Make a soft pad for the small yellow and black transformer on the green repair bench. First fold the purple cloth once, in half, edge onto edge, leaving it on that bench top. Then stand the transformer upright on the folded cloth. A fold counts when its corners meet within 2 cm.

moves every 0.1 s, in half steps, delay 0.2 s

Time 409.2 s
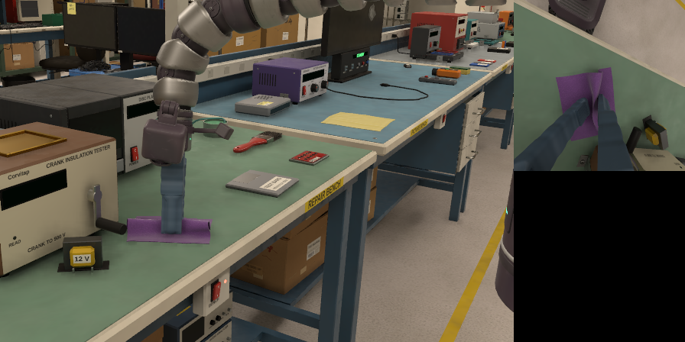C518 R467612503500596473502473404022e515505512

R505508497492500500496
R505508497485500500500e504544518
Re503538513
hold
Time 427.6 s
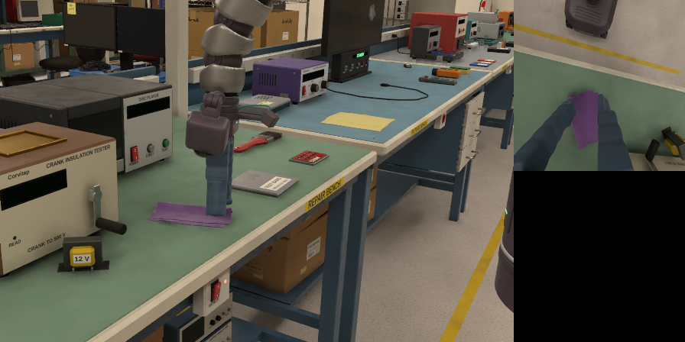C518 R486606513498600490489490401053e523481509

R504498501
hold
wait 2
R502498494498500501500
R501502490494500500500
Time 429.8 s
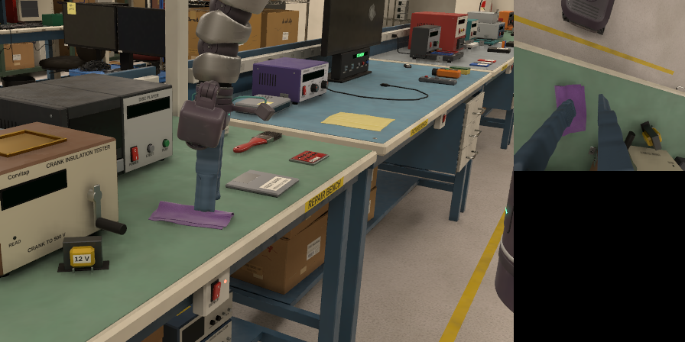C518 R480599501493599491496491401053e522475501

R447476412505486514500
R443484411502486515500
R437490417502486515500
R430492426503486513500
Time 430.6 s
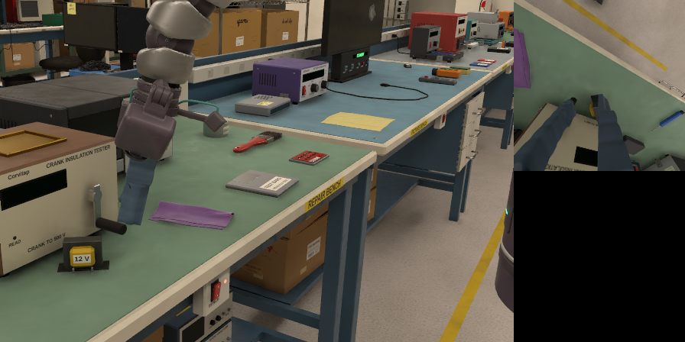C518 R455592468478597496515500401053e517476472

R449510489
R470508496
R487500503
hold
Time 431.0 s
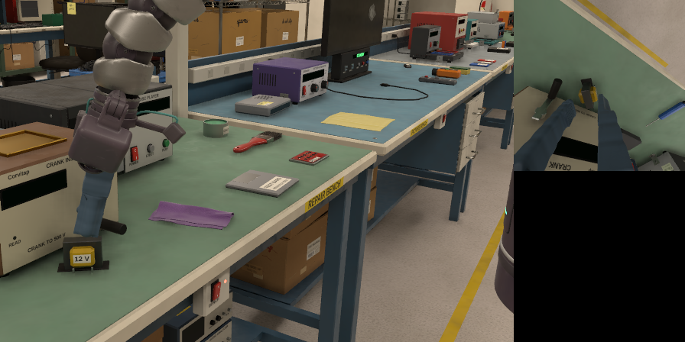C518 R439595462476597496518500402053e511489471

hold
R503496503499500502500
hold
R501500502499500502506
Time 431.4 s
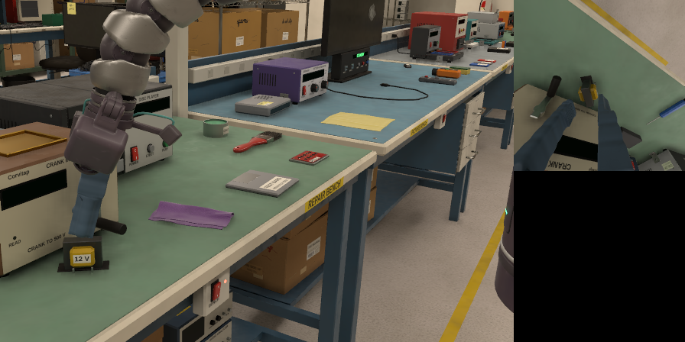C518 R438596462475597496518500402053e510491472

R499512502500502500500
R499528502e491532494
R500546500500502500500
R502554501
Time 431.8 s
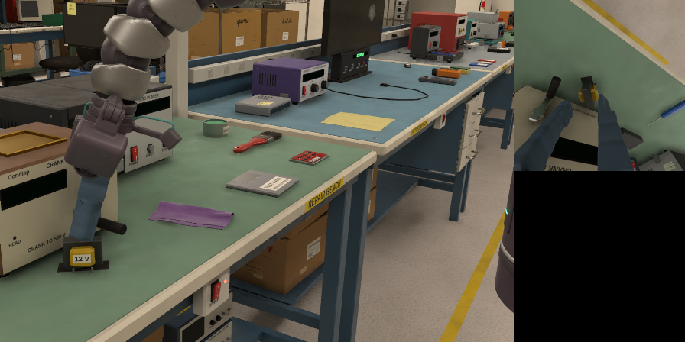C518 R438598463475597496517500402059e510492472

R502544501
R502522501
R502504501
R502498501
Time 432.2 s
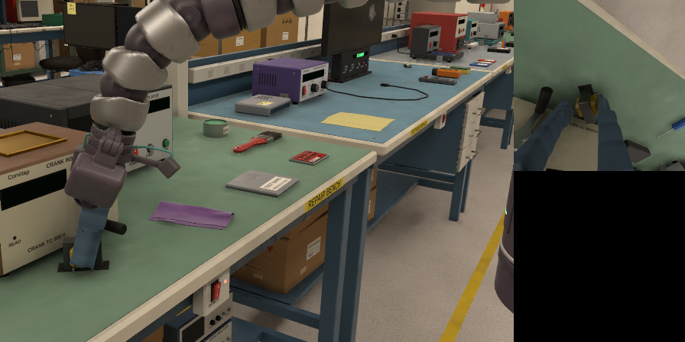C518 R438609463475597496517500401059e509502471

hold
hold
R504496501499500502460
R504496501499500502460
R502496501500500500460
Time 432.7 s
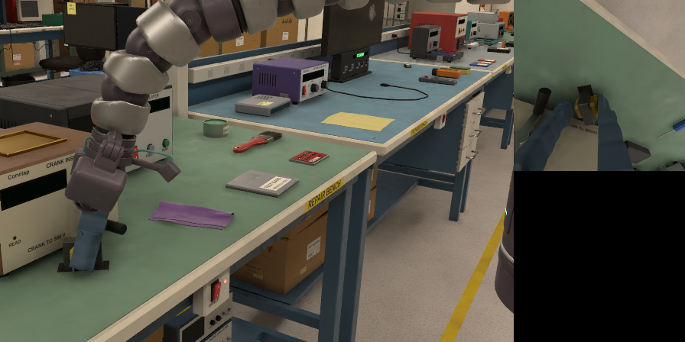C518 R438610463474597496517500401059e509503471

R502496499500500500490
R502496501500500500490
R502496501500500500490
hold
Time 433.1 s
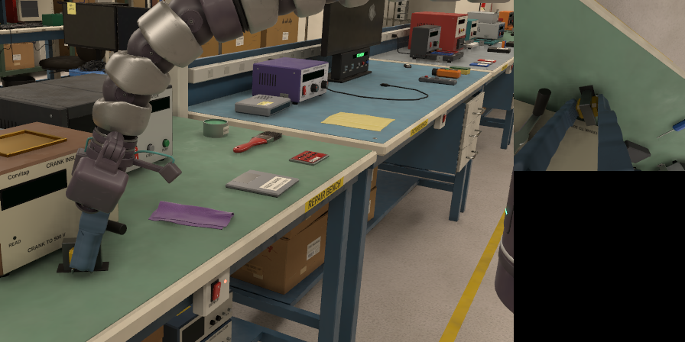C518 R438610463474596496517500401045e509503471

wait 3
R504488501
R508480500
R520468501500502500500
R537462501500506500500
R555458504500508500500
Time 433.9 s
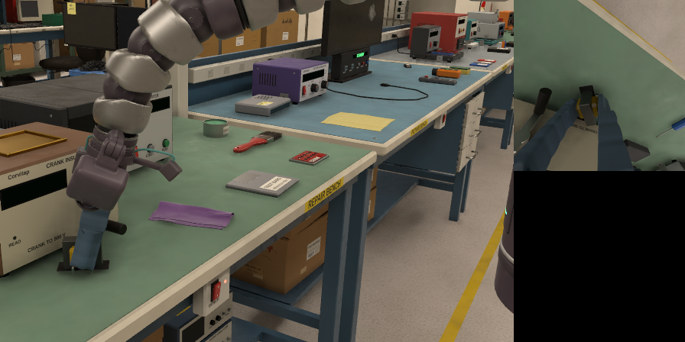C518 R438608463474596496517500401045e509501471

R572462510501510498500
R583472524501514496500
R581482538501516496500
R572490556501516498500
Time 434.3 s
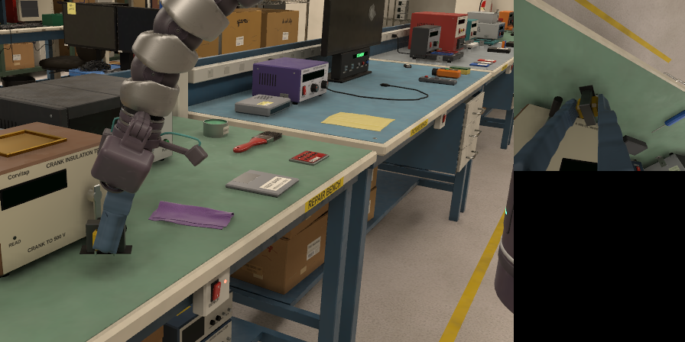C518 R449601464472596497511500401045e515485469

R560492571501518498500
R550496585501518496500
R539494595501518498500
R526494598502518501500
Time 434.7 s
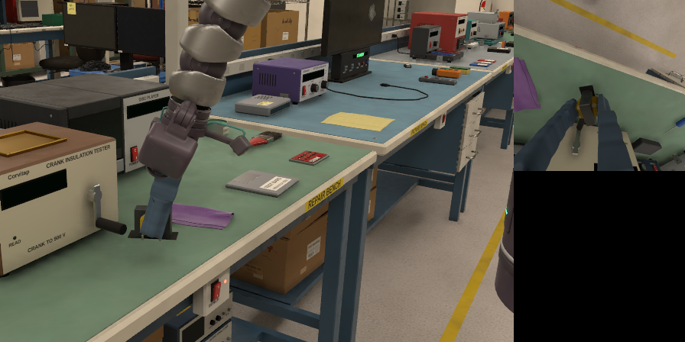C518 R464599475473596500498499400045e521475473

R524498599502516499500
R519502600502514499500
R515504599502512499500
R513508586502510501500
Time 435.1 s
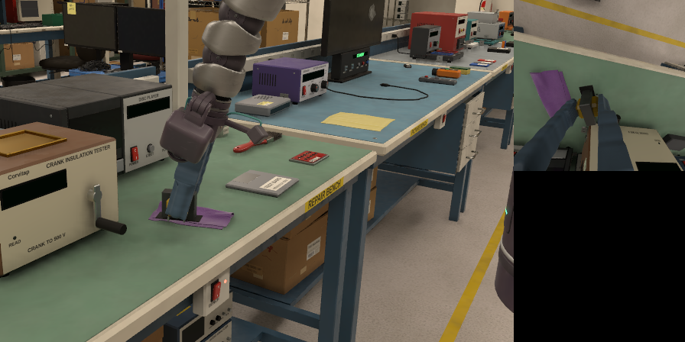C518 R471599496474596503486499401045e524473487

R510514573502510501500
R505520551
R501524529502504501500
R501522511
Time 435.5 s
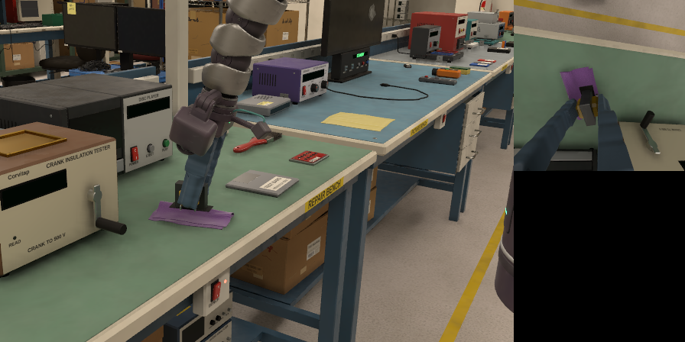C518 R473602513475597505478499402045e525477501

R503518503
R504510501
R502502501
hold
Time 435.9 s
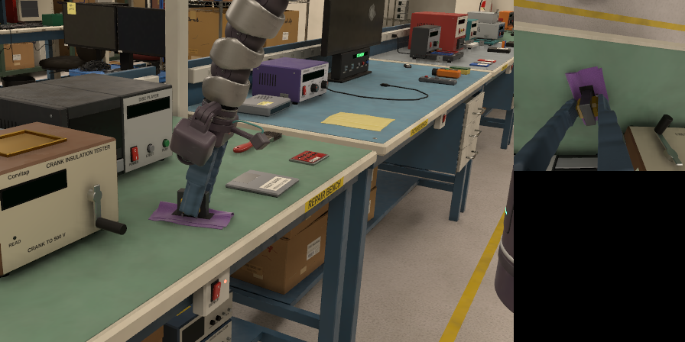C518 R473609519475597506476500403045e524482504

hold
hold
R502500501500500500523
hold
hold
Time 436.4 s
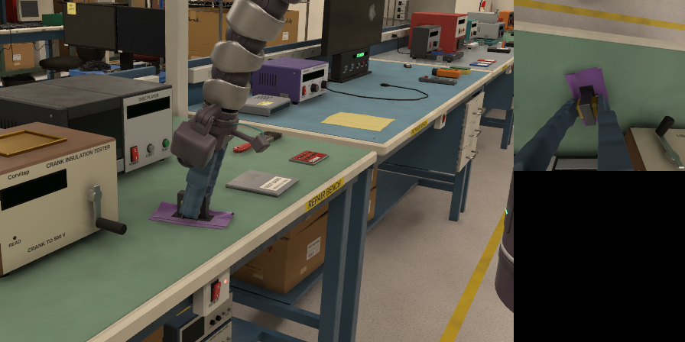C518 R473609519475597506476500403045e524483504

hold
hold
hold
R502496499
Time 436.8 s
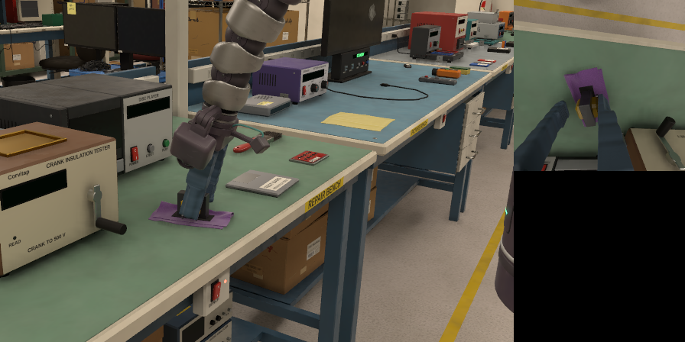C518 R473610519475597506476500403068e524483504

R503494497
R501484496
R501470496
R503450495
R510428494
R517412492
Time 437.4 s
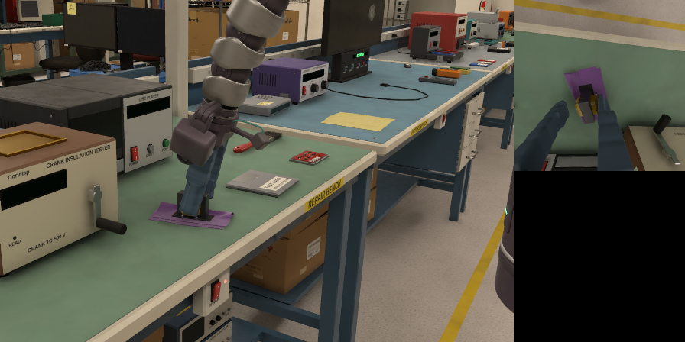C518 R473607518475596506476500403068e524480503

R525408492
R527424493
R518444494
R511468497
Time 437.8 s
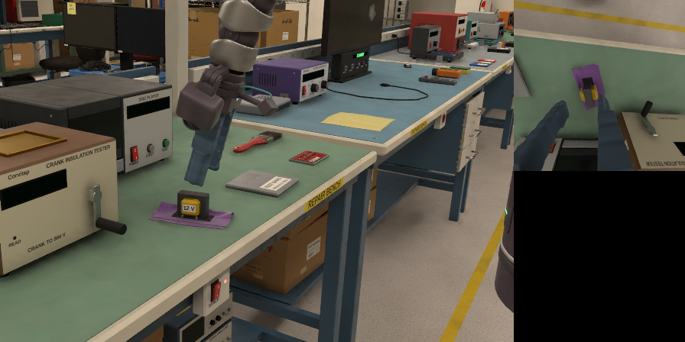C518 R477590516474596507476500403068e530465500

hold
hold
R504498499
hold
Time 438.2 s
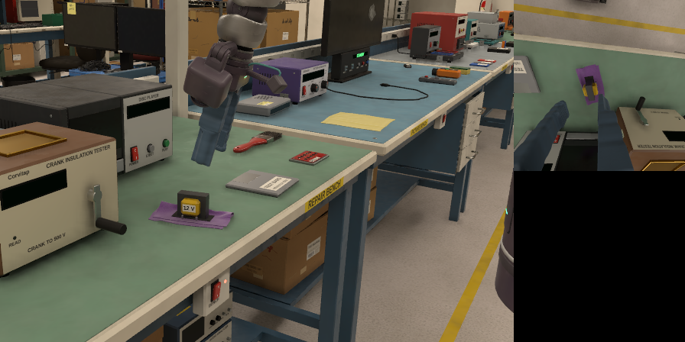C518 R479582516474596507476500403068e533458499

hold
hold
hold
hold
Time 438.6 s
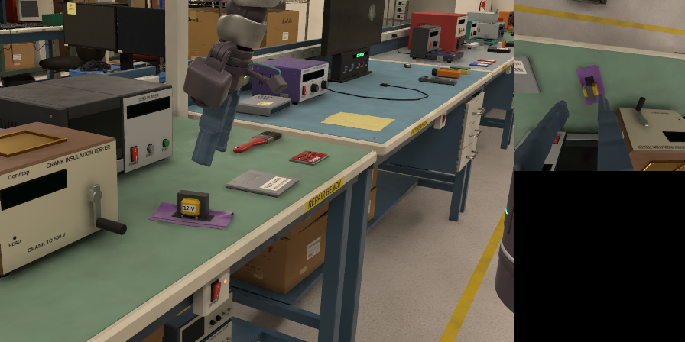C518 R479582515475597506476500403068e533458499

hold
hold
hold
hold
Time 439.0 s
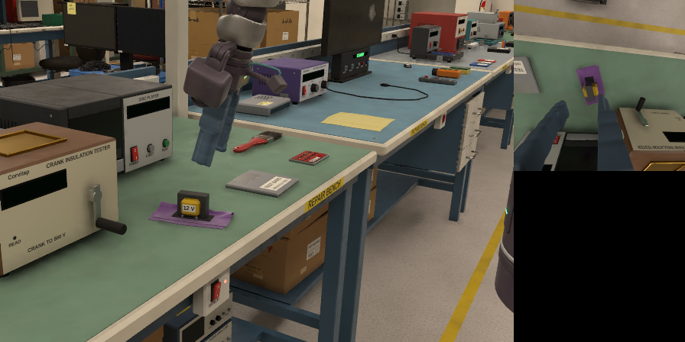C518 R479582515475597506476500403068e533458499

hold
hold
hold
hold
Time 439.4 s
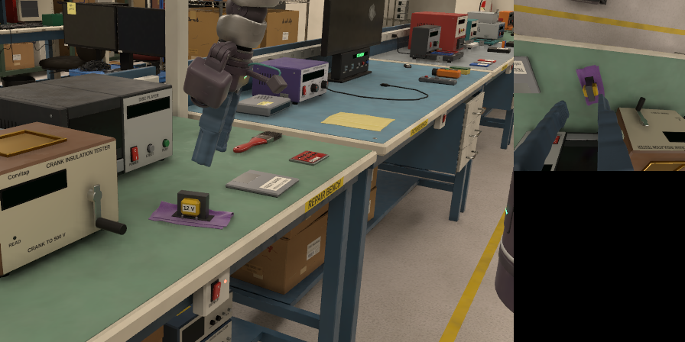C518 R479582515475597506476500403068e533458499

done
